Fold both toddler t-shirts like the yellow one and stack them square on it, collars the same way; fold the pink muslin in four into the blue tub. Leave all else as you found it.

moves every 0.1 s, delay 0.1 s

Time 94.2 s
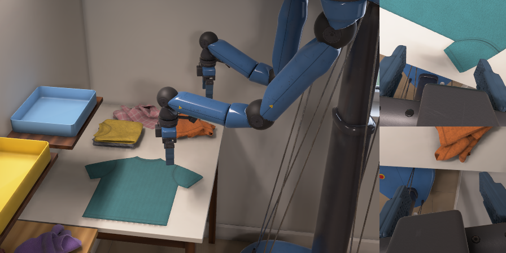C531 R524758747500600500490500599094e591723711 L487770648500600500490500599094e562710619

hold
B502501496
B509503486
B517505473
B524508462
B528509455
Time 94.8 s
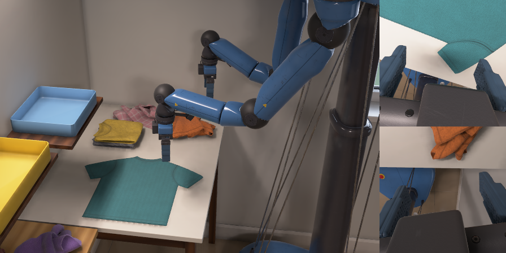C531 R525758750500600500496500600094e590723711 L483769654500600500496500600094e557710620

B529509452
B528508454
B524508461
B517506471
B509503484
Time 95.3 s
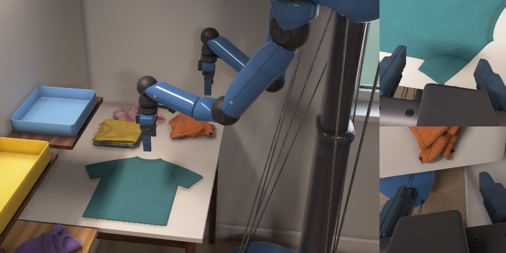C531 R526759759500600500512500599094e585723709 L468770671500600500512500599094e536710626

hold
hold
hold
hold
hold
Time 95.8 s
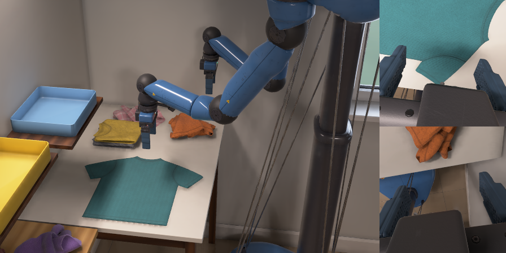C531 R527758760500600500514500599094e584723709 L468769673500600500514500599094e533710627

hold
R498501492500496500500 L501500494500504500500
R498502482500492500494 L504500487500509500494
R497503473500488500500 L506500481500512500500
R495503468500485500489 L506500477500515500489
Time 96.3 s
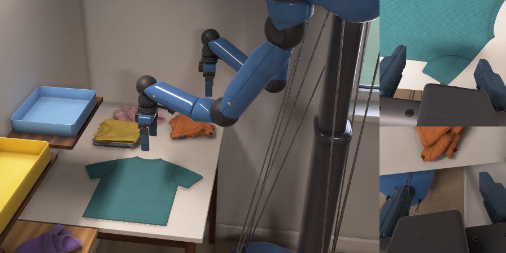C531 R526759755500600500505500600094e585723708 L469770669500600500523500597094e535711625

R494504465500483500500 L505500476500517500500
R493505465500483500489 L506501476500517500485
R493505466499484500500 L505502476500516500500
R494505467499484500496 L505501476500516500481
R494505466500483501500 L506500476499517500500
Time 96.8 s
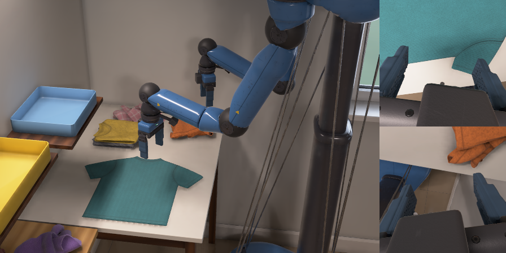C531 R522762736501600500474500597075e592723704 L472770656500600501552500585081e541716617

R494505465500483501496 L507501476499517500496
R494504465499484500500 L506501476500516500500
R494504466499484500496 L505501476500516500496
R494505466499484500500 L506501476500517500500
R494505466499484500496 L506501475499517500495
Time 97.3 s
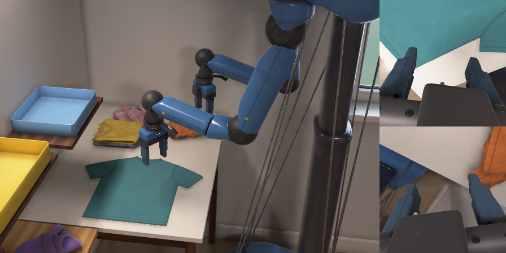C531 R519764716500600501444499583067e596722705 L475771642500600500577500564067e547719611

R493505466499483500500 L505501476499517500500
R493505465499483500496 L506501476500517500496
R493504465500484500500 L506501476500516500500
R494504466500484500495 L506501476500516500496
R494505466499483500500 L505501476500517500500
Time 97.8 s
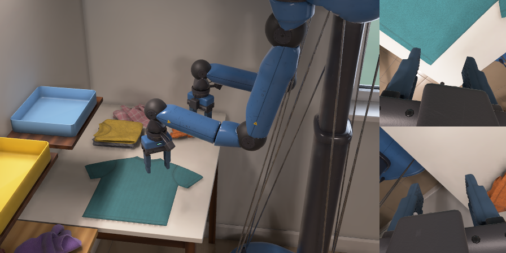C531 R516767697500600501421500561054e594723708 L478771629500600500593500536055e554721606

R493504466499483500496 L505501476499517500496
R493504465499484500500 L506500476499516500500
R494505465499484500496 L506500476500516500496
R494505466499484500500 L506501476500517500500
R494504467499484500500 L506501476499516500500
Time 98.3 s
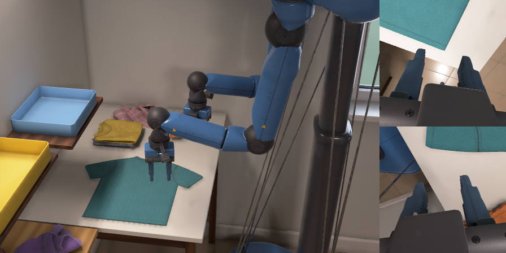C531 R512770678500600501406500533046e587723707 L482772615500600501600500504046e559722602

R495503472500487500500 L504501480499513500500
R496502480500490500500 L503500486500510500500
R498501490 L502500493500506500500
R500500497499499500497 L501500498500502500497
R500500500499500500497
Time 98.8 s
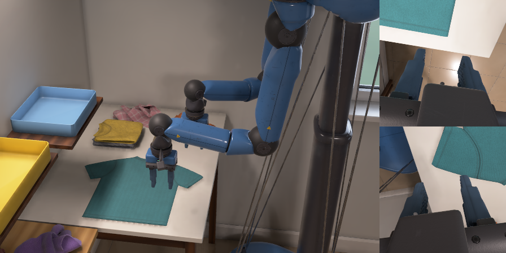C531 R510772666500600501401500515046e580723703 L483772607500600500599500484046e563722601

R500500501500500500497
hold
hold
hold
hold
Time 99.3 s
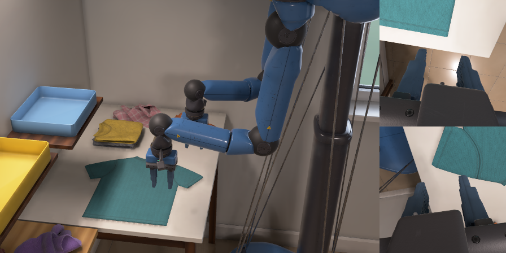C531 R510772667500600500401500515043e580723703 L483772607500600500599500485043e563722601

hold
hold
hold
R501499500
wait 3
R500502501 L500501500
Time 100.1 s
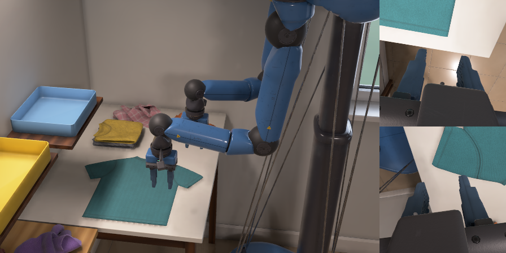C531 R510771667500600500401500515043e580723703 L483772607500600500599500485043e563722601

R500507501e501507501 L500507500e500507500
R500514500e501516500 L500514500e500516500
R500521500e501521500 L500520500e500521500
R500525500e501521501 L500525500e501521500
R500524500e501520501 L500525500e501520500
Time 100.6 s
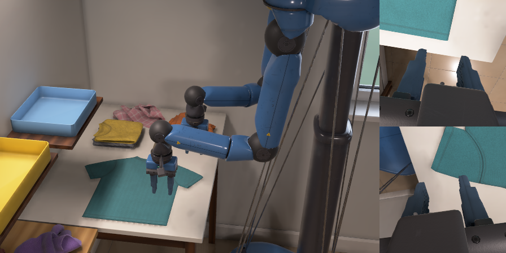C531 R510779667500600500401500515043e580728703 L483780607500600500599500485043e563728601

R500521500e501520500 L500521500e500520500
R500520500e501520500 L500519500e500520500
R500519500e501520500 L501518500e500520500
R500519500e501520500 L501520500e500520500
R500519500e501520500 L500520500e500520500
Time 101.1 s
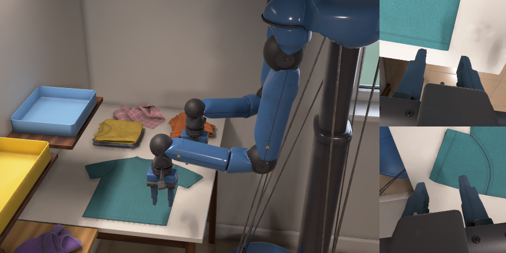C531 R510791667500600500401500515043e581740704 L484792607500600500599500485043e563739601

R500519500e501520500 L500519500e499520500
R500515500e500520500 L500514500e499520500
R500508500e500514500 L500507500e499514500
R500501499
hold
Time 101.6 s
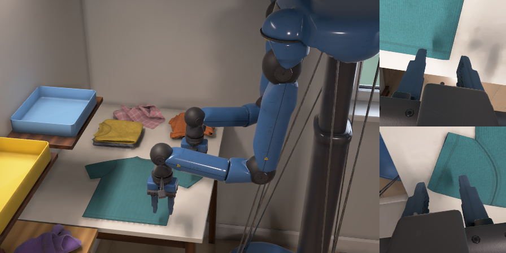C531 R510799667500600500401500515043e580750703 L483799607500600500599500485043e563750601

hold
hold
R500501500 L500501500
R501504500 L500504500
R501507500 L501507500
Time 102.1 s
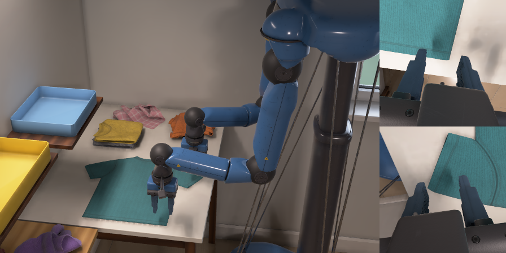C531 R510799667500600500401500515043e580750703 L483800607500600500599500485043e563750601

R501510499 L501510499
R501512498 L501512498499499500500
R501514498 L501513498
R500514498499500501500 L501512499
R501511499 L501511499
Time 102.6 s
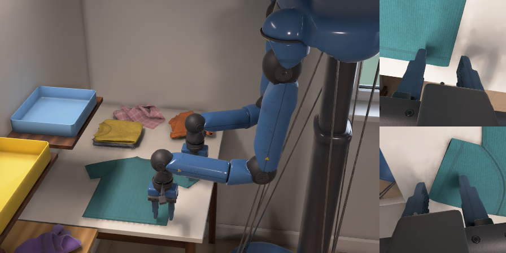C531 R511806666500600500401500515043e581750704 L484806607500600499599500485043e563750601

R501508500 L501508499
hold
hold
R500500500 L500500500
hold
hold
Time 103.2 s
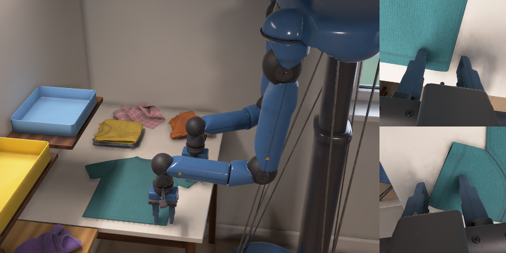C531 R511809666500600500401500515043e581750704 L484809606500600499599500485043e564750600

R500501500 L500501500
L500502500
R500501500 L500503500
R500501500 L500503500
R500501500 L500503500
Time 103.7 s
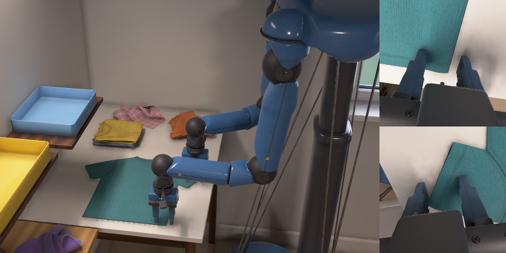C531 R511809666500600500401500515043e581750704 L484810606500600499599500485043e564750600

R500502500 L501503500
R500502500 L501504500
R500502499
L501503500
R500502500
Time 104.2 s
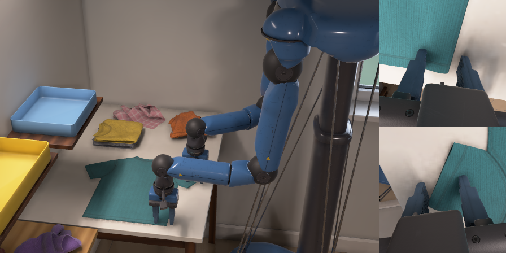C531 R511810665499600500401499515043e581750704 L484810606499600499599501486043e564750600

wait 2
R500502500500500500490 L500503500500500499494
R500502500500500500490
R500502500500500500490
hold
R500502500500500500504
hold
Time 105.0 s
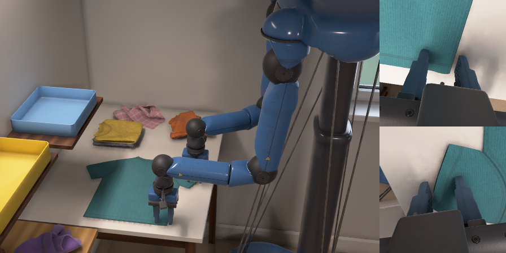C531 R511810665499600500401499515033e581750704 L484810606499600499599501486037e564750600

R500502500500500499490 L501503500500500499493
R500502500500500499490
R500502500500500500490 L502504500500500499497
hold
L502503500
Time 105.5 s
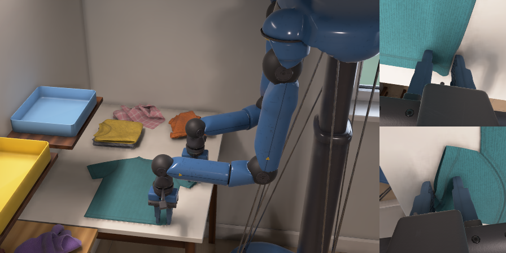C531 R511810665500600500401500515027e581750704 L484810606499600499599501486028e564750600

R500502500500500500503
R500502500500500500493 L501504500500500499492
R500502500500500500490
R500502500500500500490 L502503500500500498503
R500502500500500500490
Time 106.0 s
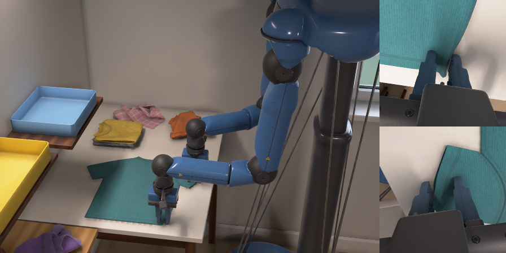C531 R511810665499600500401499515030e581750704 L484810606499600499599501486020e564750601

L502504499500500499500
hold
R501502501499500499493 L502504500500500499493
L500504500500500499490
R500502500500500500500 L500504500500500499490
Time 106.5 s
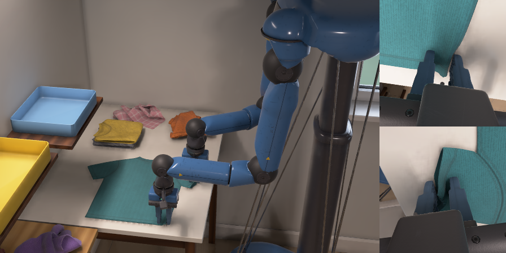C531 R511810665499600500401500515020e581750704 L484810606499600500599501486023e564750600

hold
R500503500
hold
R500502500500500499493 L502503500500500499493
R500502500500500499493 L502503500500500499493
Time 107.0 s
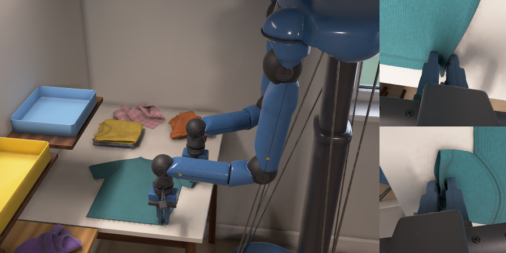C531 R511810665500600500401500515005e581750704 L484810606499600500599501486014e564750600

R500502500500500500504 L501504500500500499493
hold
hold
hold
R500502501500500500495 L501503499
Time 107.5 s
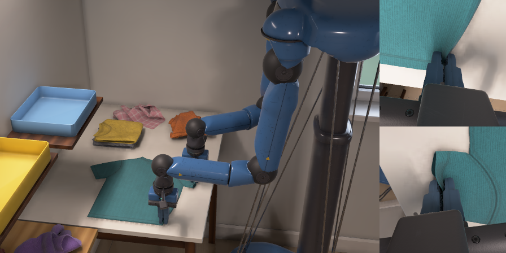C531 R511810665499600500401499515008e581750704 L484810606499600500599500486006e564750601

hold
L501504500
R500502500
hold
L501503500
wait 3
L501504500
hold
hold
L501503500
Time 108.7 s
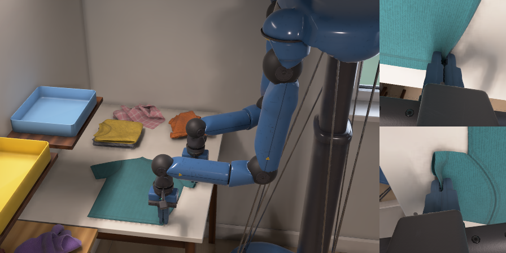C531 R511810665499600500401499515003e581750704 L484810606499600499599500486006e564750601

hold
hold
hold
L501504500
hold
hold
L501503500
hold
hold
L501504500
hold
L501503500
hold
hold
hold
L501504500
hold
hold
L501503500
hold
hold
hold
L501504500
hold
L501503500
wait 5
L501504500
hold
L501503500
hold
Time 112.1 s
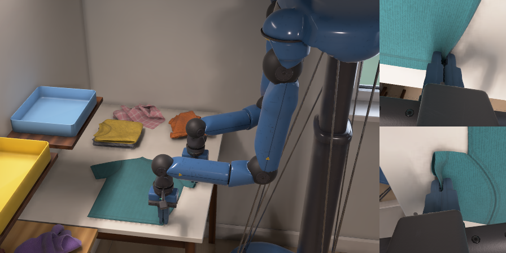C531 R511810665499600500401499515003e581750704 L484810606500600499599500486006e564750600

hold
hold
hold
L501504500
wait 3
R501500500500500499500 L502502499
R503499500 L503501499
R504498499 L505500499
R507497499 L508499498501501499490
R509498498500500499500 L510499498
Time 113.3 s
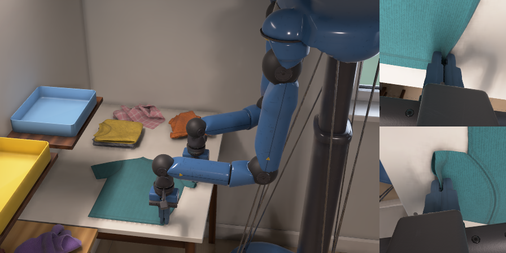C531 R512809665500600500401500515003e582750704 L485810606500600499599500486006e565750600

R510499498 L511499499
R511500498 L512499499
R513500498 L513500498
R515500498 L515500497
R517500498 L517500497
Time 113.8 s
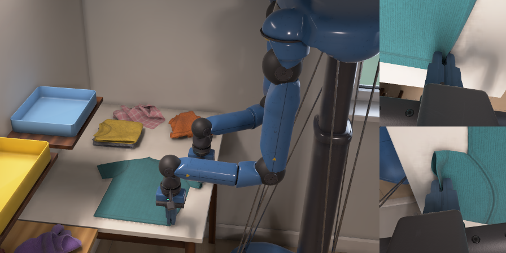C531 R518809664501600500401501515003e586750706 L491809605500600500599500485004e571750600

R519500497 L519500497
R521500496 L521501497
R523500497 L523500497
R524500497 L523500496
R520500497 L520500497
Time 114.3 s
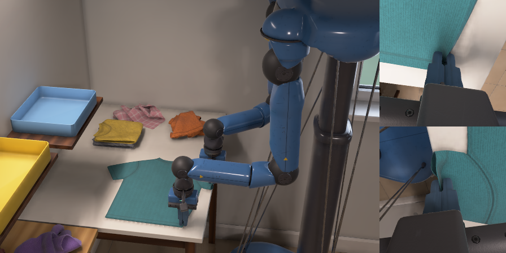C531 R529809663501600500401501515003e592750711 L502809603500600500599500485004e582749599

R515500497 L516500498
R508500498 L508500499
R503501500 L502501499
hold
hold
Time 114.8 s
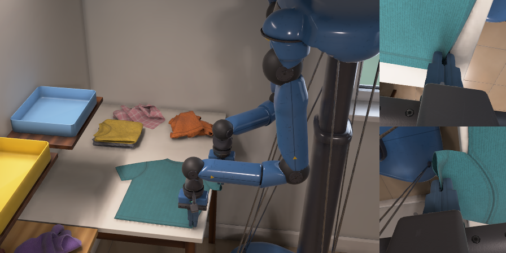C531 R536809662501600500401501515003e595749714 L509809602501600500599500485004e589748599

hold
R499493500 L500497500
R498486500 L499494500
R495481501 L498492501499500499500
R491479502 L497491501499500498500
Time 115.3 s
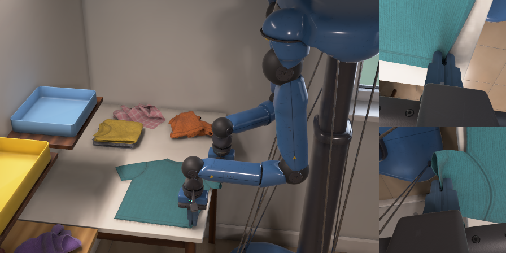C531 R535806662501600500401501515003e595749714 L509808602500600500599500485004e589748599

R487478502 L495491501500500498500
R484479503 L494491501500500498500
R480481504 L491491501499500497500
R476483504500500499500 L490492502499500497500
R473485504500500498500 L489493502500500497500
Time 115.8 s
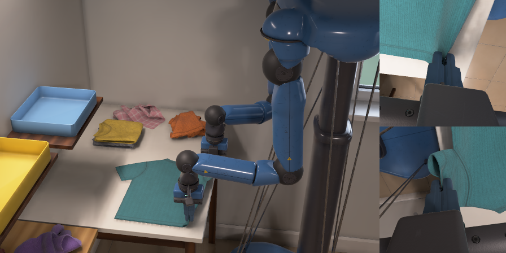C531 R527794663501600499401501515003e591750710 L506803603504600499599496485004e583749599

R471488505500500498500 L488495502500500497500
R470492506500500498500 L487496502499500496500
R469495506500500498500 L487496502499500496500
R468498506500499497500 L487498503499500496500
R468501506500499496500 L487500503499500496500
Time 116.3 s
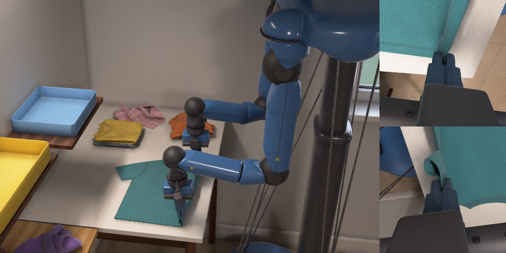C531 R511789666505600499401505515003e577750702 L499800604511599498598489485004e572750600

R469504505500500495500 L488501502500500496500
R471507505499500495500 L488502502500500496500
R473510505499500495500 L489503502499500496500
R475513505499500494500 L490504502499500496500
R479516504499500493500 L492506502499500495500
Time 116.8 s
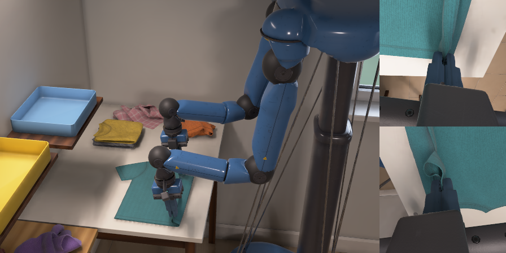C531 R493793669517599498402517514003e556744696 L492801606520598497597480485004e559749601

R483519503499500492500 L493507501499500495500
R486520502498500491500 L494507501500500495500
R490520502498501491500 L496508501500500495500
R495518501499501492500 L498507500499500496500
R498514501499500494500 L499505500499500497500
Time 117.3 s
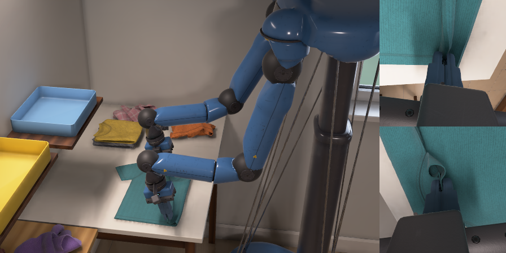C531 R485803671532595495406532514003e543738695 L488805606528596496595471485004e552748602

R499507501
hold
L501500500
hold
L500500500
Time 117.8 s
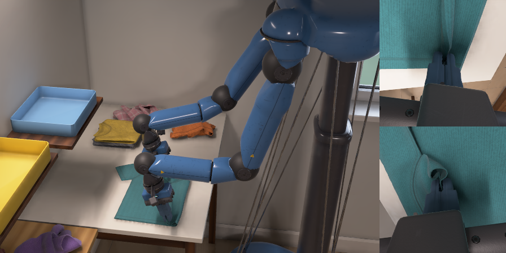C531 R484806671537593494408537514003e538735694 L488807606531595495594469486004e550748602

hold
R500500499
R499500499
hold
R500500500
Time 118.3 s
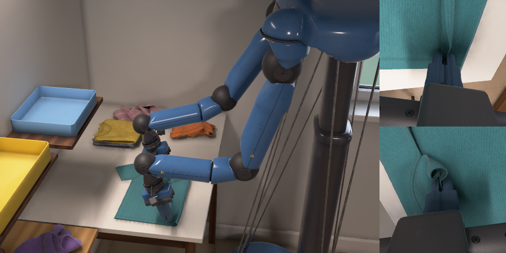C531 R484807671537593494408537514003e538735694 L488807606531595495594469486004e550747602

hold
hold
R500499500500500500510 L500500500500500501510
R500499500500500501516 L500499500500500501515
R500499501501500502500 L500499500501500502500
R499499501501500503511 L499499500501500503519
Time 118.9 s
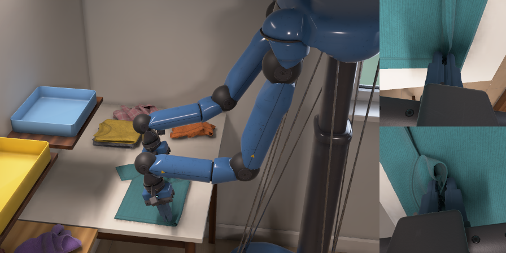C531 R484806671536593495408536514018e538735694 L488807606529595495594470486006e550748602

R497500501501500504500 L497500500501500504500
R494500502501500506500 L495500501501500505500
R488500503501500508500 L491500501501500506500
R484500504501500509500 L487500502501500506500
R482500505502500509500 L484500503501500506500
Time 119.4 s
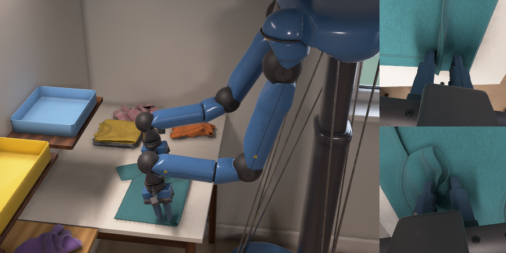C531 R479806672523597497404524514023e541737695 L484807607519598498597481485023e552748602

R480501504502500510504 L481500503501500507504
R480500504501500510500 L480500503501500507500
R482499504501500508511 L480499503501500507510
R483495504501500507500 L479495504501500506500
R485490504501500505507 L477489504501500505510
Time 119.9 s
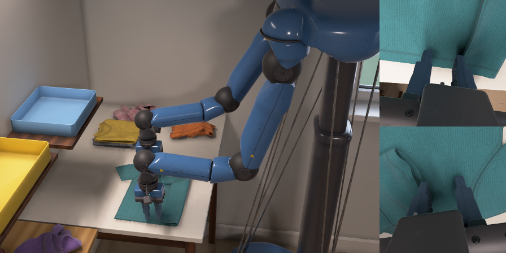C531 R468806674507600499401507515034e541737695 L473806609507600499599493485033e548747602

R486484504501500504500 L474484505500500504500
R486481503501500504503 L474480506500500504504
R488482503500500504500 L477481505501500503500
R493486502500500503500 L483486504501500502500
R497492501 L491492502500500502500
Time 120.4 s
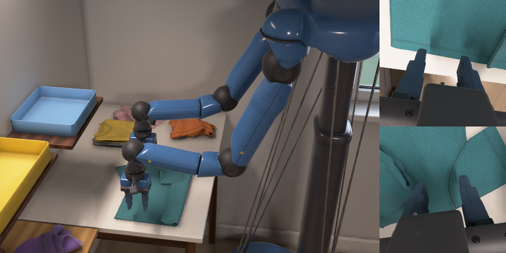C531 R462798676500600500401501515044e539736695 L460798611501600500599499485044e540745603

hold
L500499500
hold
hold
R500499500
Re499506500 L500499500e499506500
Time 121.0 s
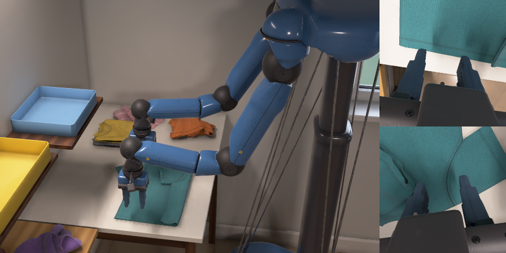C531 R461796676500600500401500515044e539736695 L459796611500600500599500485044e539744603

Re499511500 Le498511500
Re499514500 Le498514500
Re499515500 Le497515500
R500499500e498517499 Le497517500
Re498518499 Le496518500
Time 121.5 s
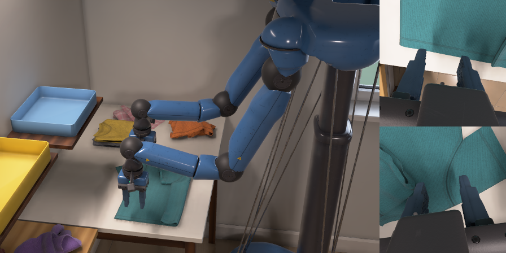C531 R461796676500600500401500515044e539744695 L459796611500600500599500485044e538752603

Re498517499 Le496517500
Re497516499 Le496516500
R501500500e497514499 Le496514500
Re498512499 L500500500e496512500
R500500500e498508499 Le497508500
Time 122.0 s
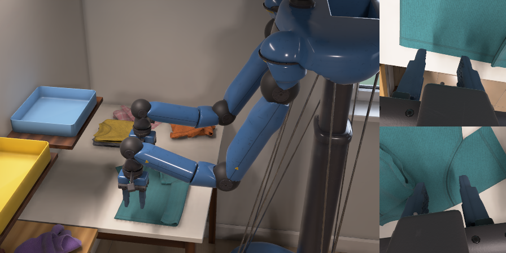C531 R461796676500600500401500515044e538753695 L459796611500600500599500485044e536760604

R500501500e498505499
hold
R500500500
hold
L501501500
hold
